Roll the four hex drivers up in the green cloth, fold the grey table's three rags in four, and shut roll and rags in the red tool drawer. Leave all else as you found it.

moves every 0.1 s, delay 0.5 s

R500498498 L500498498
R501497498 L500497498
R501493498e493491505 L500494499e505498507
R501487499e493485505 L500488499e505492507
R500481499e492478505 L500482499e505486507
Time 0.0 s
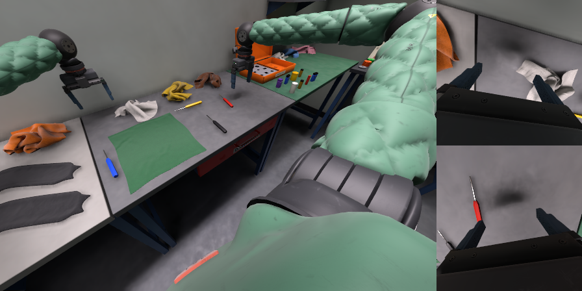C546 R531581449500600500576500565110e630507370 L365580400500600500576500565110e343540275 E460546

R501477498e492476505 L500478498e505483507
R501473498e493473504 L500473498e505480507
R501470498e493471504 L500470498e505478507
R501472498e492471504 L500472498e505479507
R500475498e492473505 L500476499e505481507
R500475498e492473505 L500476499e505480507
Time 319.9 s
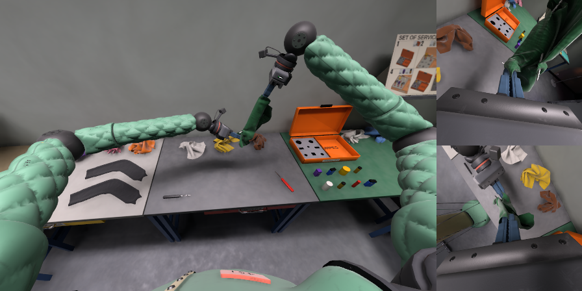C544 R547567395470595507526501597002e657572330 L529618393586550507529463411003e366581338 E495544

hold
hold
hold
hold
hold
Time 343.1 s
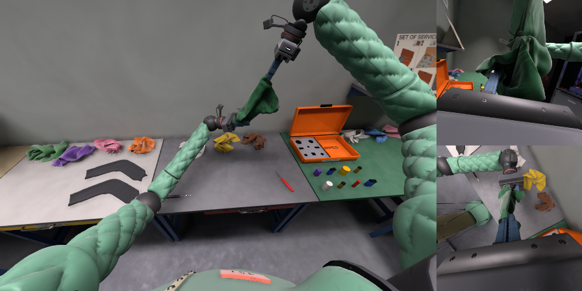C544 R546547395470595507526501597002e654559335 L539596400589469467465500406036e422649316 E495544

L499498499500500500490
L498498499500500500490
L498498499501500500490e501495506
L499498498501500500490
L499498499500500500490
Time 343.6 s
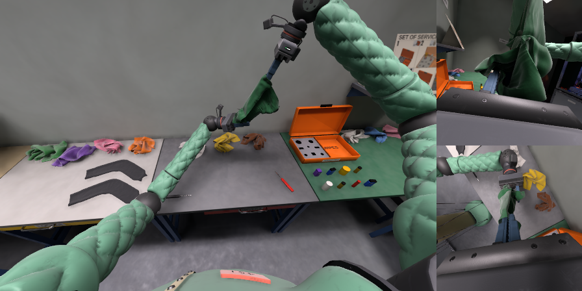C544 R546547395470595507526501597002e654559335 L539596400589469467465500406039e422649316 E495544

L499499498500500500490
L499498498500500500490
L499498498500500500490
L499498499500500500491
L499499499500500500491
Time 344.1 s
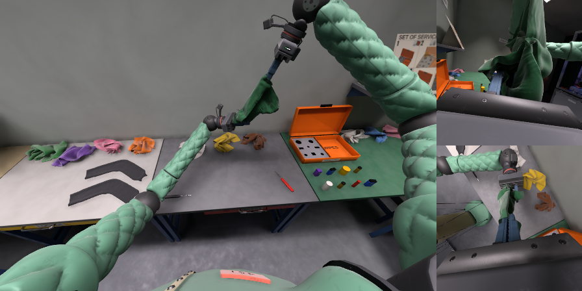C544 R546547395470595507526501597002e654559335 L539596400589469467465500406019e421648317 E495544

L499499499500500500491
hold
hold
hold
hold
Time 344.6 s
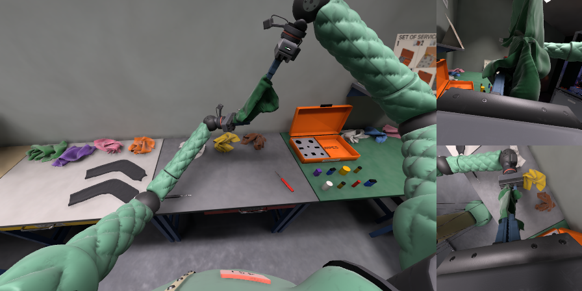C544 R546547395470595507526501597002e654558335 L539596400589469467465500406017e421648317 E495544

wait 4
R500499497501500501500 L498497498501500501500
R503499496501500503500 L496496498501499503500
R507500494502500506500 L494495498502498507500
R510501493503500509500 L492493498503498511500
R512503491503500511500 L490490497505497514500
R513503491503500512500 L488490497505497515500
R513504491504500513500 L487490497505497516500
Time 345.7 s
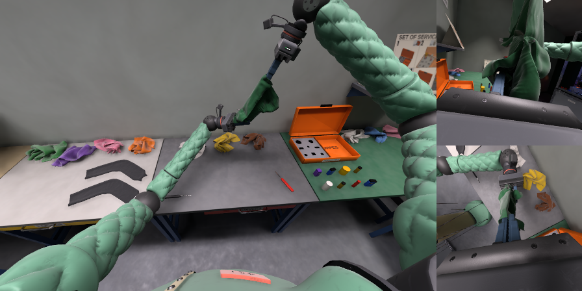C544 R546547394469595508526500597002e655559333 L539596399589470467465500406017e420648317 E495544

R512504492504500514500 L488490497505497516500e470468519
R511505493503500514500 L488489497505496516500e470466519
R510505494503500514500 L488488498505496516500
R508506495504500513500 L488488497505497516500
R507506497504500513500 L488488497505497516500
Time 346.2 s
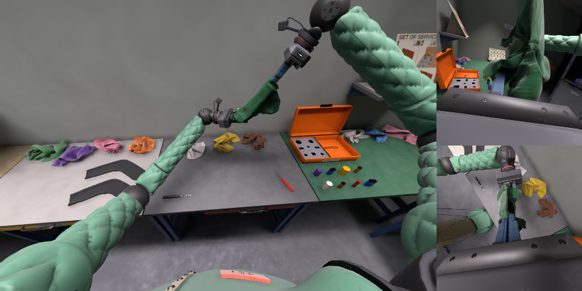C544 R552549391453588512526500597002e667565319 L534593399595492470470499405017e405638323 E495544

R506506498504500514500 L488487497504497517500
R506506498504500514500 L488486497503497517500
R506508498504500514500 L488486497503497517500
R505509499504500514500 L488486496503497516500
R504509499504500514500e508504477 L487485496503497517500e489458516
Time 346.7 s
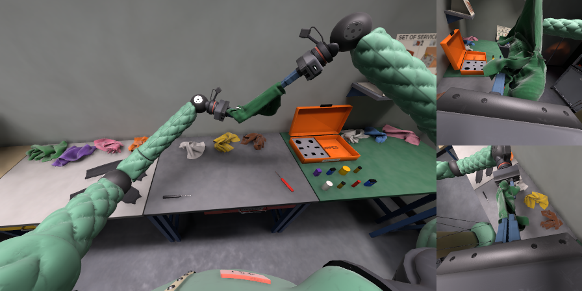C544 R558552389434573518526500597002e678569301 L529588398595522477476500403017e389621331 E495544

R503509498504500514500e507504480 L487484496503497517500e492456516
R502509498504500514500e505508482 L488484497503497516500
R502511499504500515500e503511485 L489484497503497517500
R501510499504500514500 L491485497503497517500
R500510499504500513500 L491484497503497517500
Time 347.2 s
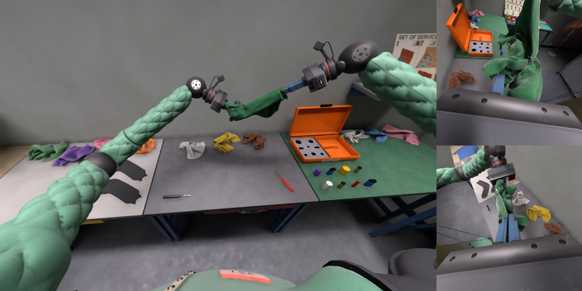C544 R561557389418553522526500597002e684569285 L523582397585550484482499402017e380601339 E495544

R499510499503500513500 L491484497502497516500
R497511499503500512500 L492484497501497517500
R495511500503500512500 L492485497501497517500
R493511500503500512500e486549503 L492485497501497517500
R492511501503500512500e479562505 L492485497501497517500
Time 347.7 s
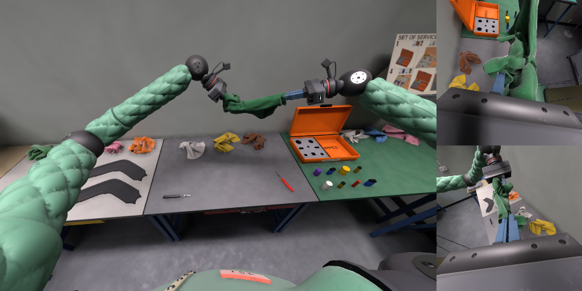C544 R563563389408530525526500597002e687571275 L518575396567573491488499401018e378580346 E495544

R491512502504500512500e473571505 L493484496501498517500
R490512502504500512500e467574505 L494484496501498517500
R489512502503500511500e466568504 L493484497501497517500
R488511502503500510500e468556505 L494485497501497515500
R489509502503500509500 L495487497501498513500
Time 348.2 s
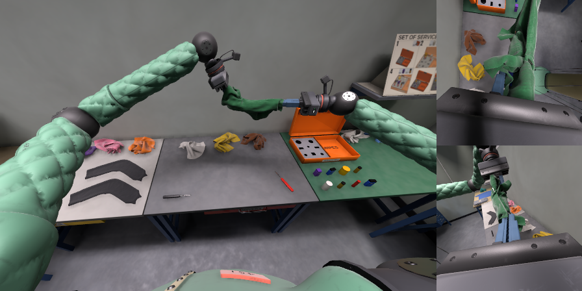C544 R561569390404508526526500597002e683589273 L514568396543590496494499400018e382560352 E495544

R491506501502500507500 L496491497501499509500e515477505
R494503500501500504500e480527505 L497492498500499506500e509478502
Re485518505 Le506487501
hold
L499498499
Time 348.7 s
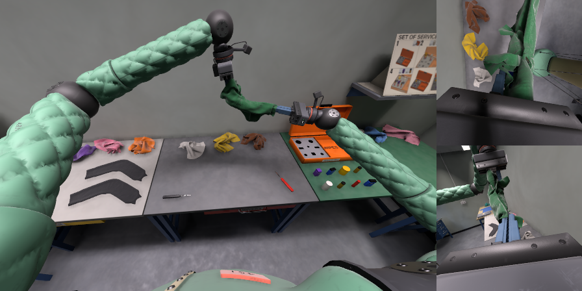C544 R556576392404488526526500597002e669618273 L512561395516599499498499400018e390544355 E495544

hold
hold
hold
R499498499500500500512
hold
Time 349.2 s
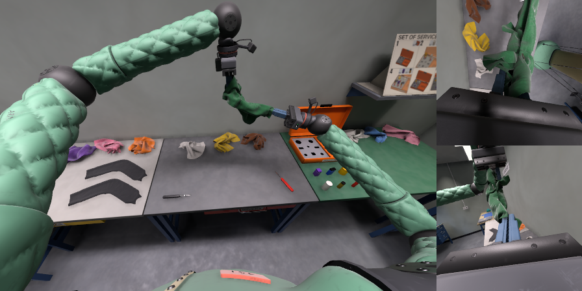C544 R554578393405483525526500597002e665625273 L511559395509600499500499400018e391537355 E495544

hold
hold
hold
hold
hold
hold
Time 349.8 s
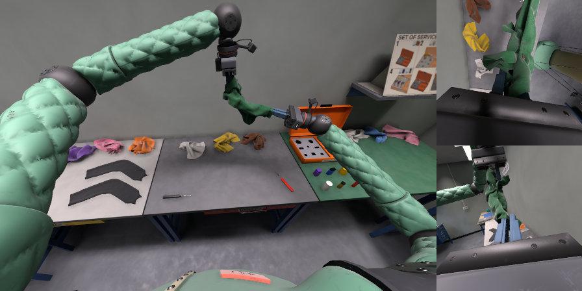C544 R555578393405483525526500597014e665625273 L511559395509600499500499400018e391537355 E495544

hold
R497499498
R496499498501500501500
R493499499501499502500
R490500500501499503500
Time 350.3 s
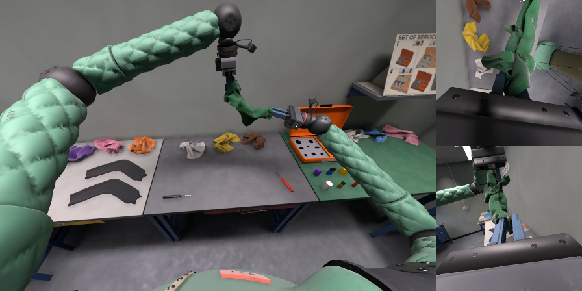C544 R555578393405483526526500597014e665625273 L511559395509600499500499400018e391537355 E495544

R488500500501499504500
R487501500501499504500e484516510
R487502500501499504500
R488503500501499504500
R489503500501499504500
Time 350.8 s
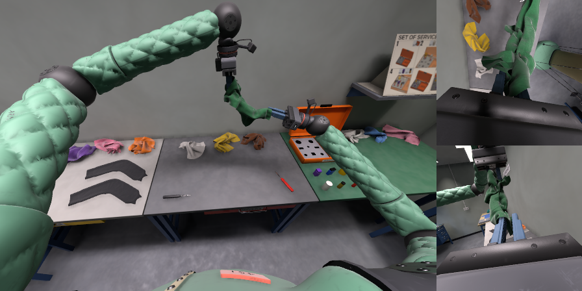C544 R552578393405480524525499597014e662628274 L511559395509600499500499400018e391537355 E495544

R489503500501499504500
R490504500501499504500
R490506500501498505500
R491506500502498506500
R492507500502498506500e468526503
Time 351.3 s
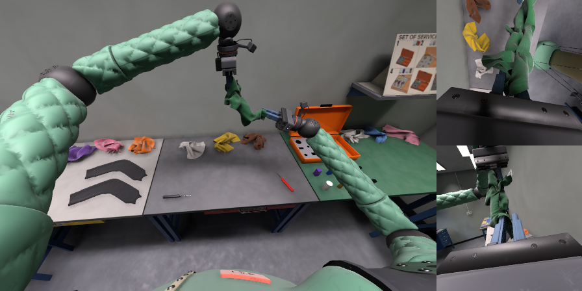C544 R547580394406473522523500597014e654636276 L511559395509600499500499400018e391537355 E495544

R493507500501499505500e467525502
R494506500501499504500e470522502
R495505499501499503500e477516503
R497502499e487509504
R499500499500500501500e494504504
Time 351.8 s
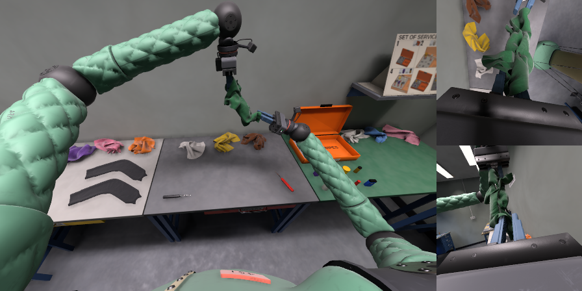C544 R542584394409464519520499598014e643647277 L511559395509600499500499400018e391537355 E495544

Re496502505
hold
hold
hold
R501500498
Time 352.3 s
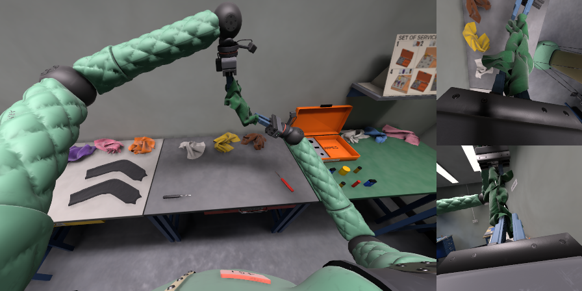C544 R541586395410459517519499598014e635654276 L512559395509600499500499400018e392537355 E495544

R504502498500500501503
R509505497501499503500
R511507497501499505506e476517495
R510509497501499506500e469521495
R507511497502499507500e463523495
R503513498502499508500
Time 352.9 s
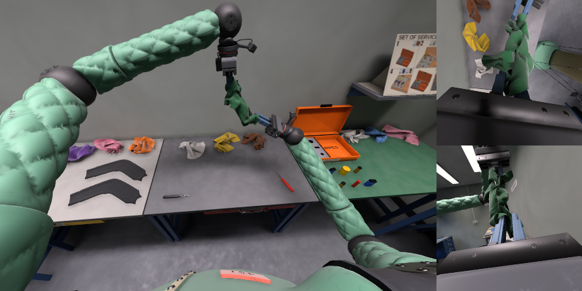C544 R542587395410459518519500598014e635654275 L512559395509600499500499400018e391537355 E495544

R498514499501499508500
R494514499501499508500e458520500
R492514498502499508503e449523500
R488512498502499507500e454518501
R486511499501499506500e466512502
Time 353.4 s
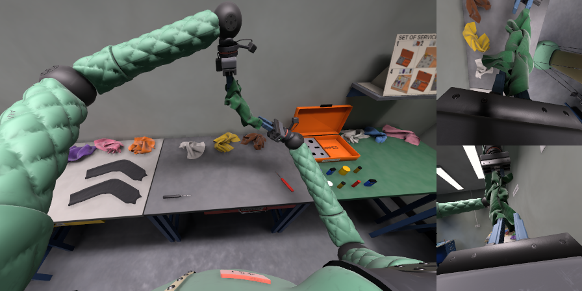C544 R547592394415450515518499598020e621664270 L512559395509600499500499400018e391537355 E495544

R488508499501500505500e478506504
R492505499e486504504
R497501499500500501500
hold
hold
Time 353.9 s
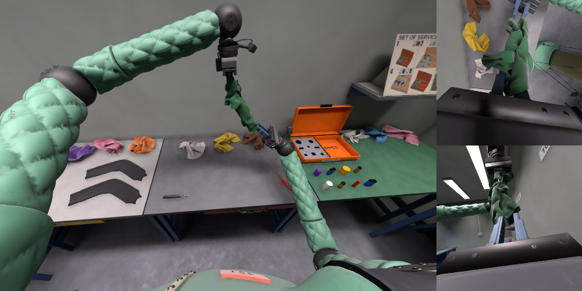C544 R543600394422439512516499599023e601673268 L512559395509600499500499400018e392537355 E495544

hold
hold
hold
hold
hold
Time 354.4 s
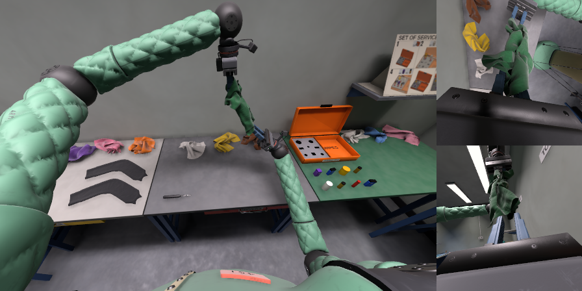C544 R541602394424436512516500599023e598674267 L512559395509600499500499400018e392537355 E495544

hold
R497498498501500501500
R494498497501499504500
R490498496501499507500
R487498496501499510503e456510503
R486498495502498513503e438512503
R486497495502498514503e431509504
R489495496502498510500e450504505
R492494498501499506500
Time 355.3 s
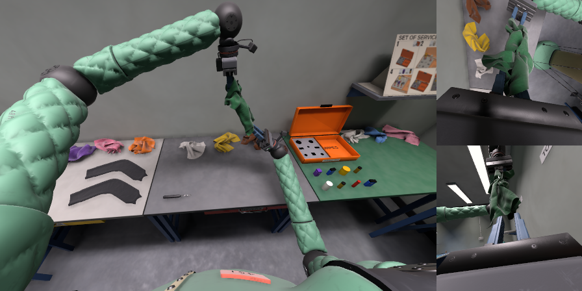C544 R540602394427433511515499599023e593676267 L512559395509600499500499400018e392537355 E495544

R496492499
R497491498
R497490498
R497491499
R497493500
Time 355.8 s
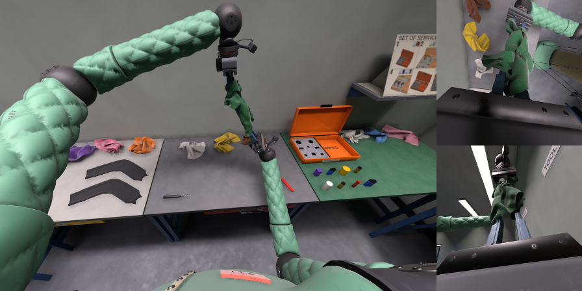C544 R534601392441420507513499599026e569680266 L512559395509600499500499400018e393537356 E495544

R498496501500500500497
R498497503500500500496
R499497503500500500508
R499498503500500500503
hold
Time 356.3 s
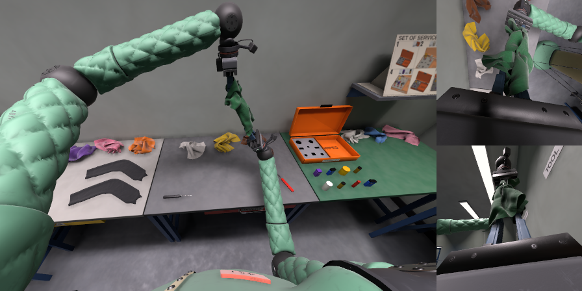C544 R533597392442419507513500599026e567680268 L512559395509600499500499400018e392537356 E495544

R499498500
hold
hold
hold
hold
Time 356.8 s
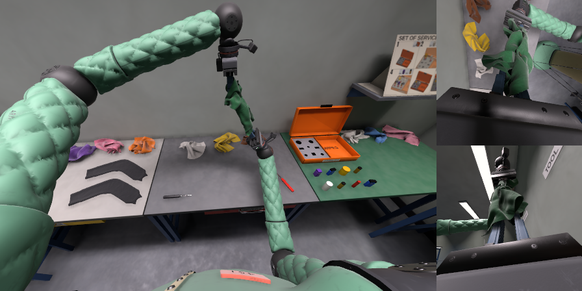C544 R532597394442419507513500599025e567679269 L512559395509600499500499400018e393537355 E495544

R499497499
R498495499
R497493498
R496493498
R496492498
R495491498
R495491498e502498508
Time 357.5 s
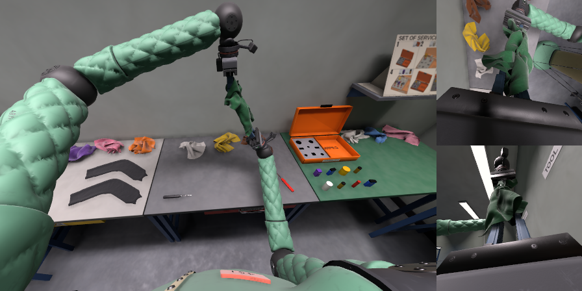C544 R532596394442419507513500599025e567679270 L512559395509600499500499400018e393537355 E495544

R496492498e502498508
R497493499
R498494499
R498496498
hold
